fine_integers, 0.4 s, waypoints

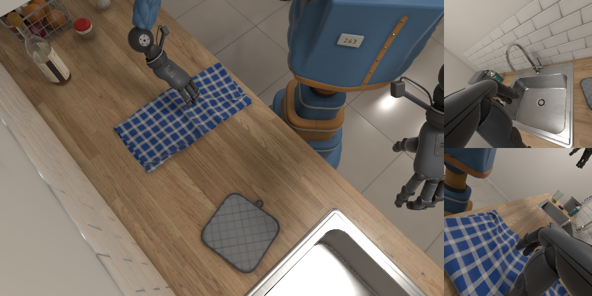R 213 -545 76, 0 2 -100, 53 85 2, 82, tips 17 -3 124, 28 96 125, 6 96 125, -17 96 121. L 563 -27 365, 1 0 -100, -100 0 -1, 96, tips 17 13 122, 29 -105 124, 6 -107 125, -18 -107 121. Camera 784 -379 990, -38 -2 -92, -6 100 0
21308,-54539,7603,-8637,-30159,-330,8246,1678,-305,12391,2805,9582,12508,560,9599,12466,-1701,9624,12141,56304,-2718,36491,-22124,22198,-144,9600,1681,1267,12161,2894,-10486,12388,560,-10702,12487,-1799,-10714,12144

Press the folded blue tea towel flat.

29958,-58666,6876,-11715,-29202,-211,8969,1682,-567,12393,2805,9982,12508,560,9958,12463,-1701,10024,12141,56297,-2708,36499,-22129,22196,-141,9600,1666,1274,12157,2901,-10655,12364,560,-10661,12483,-1835,-10654,12149
